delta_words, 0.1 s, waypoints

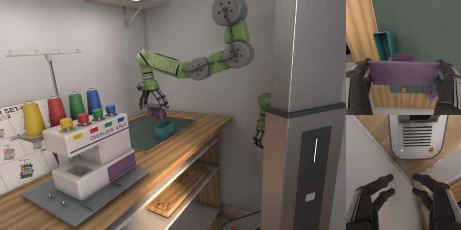R 480 549 1189, 0 100 0, -95 0 -32, 40, tips 18 -28 146, 18 28 147, -18 28 147, -18 -28 147. L -119 282 1171, 9 100 2, -79 6 60, 126, tips 19 78 143, 18 -75 145, -18 -76 145, -18 78 144. Base. Camera 1236, -2 27 96, 100 7 0

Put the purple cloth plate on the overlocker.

R near 1 tipaway 0 open 1i500500500m500500500r500500500 L right 74 down 1 away 34 tipaway 0 close 3t500491503i500515505m500515505r500482506 B500500500
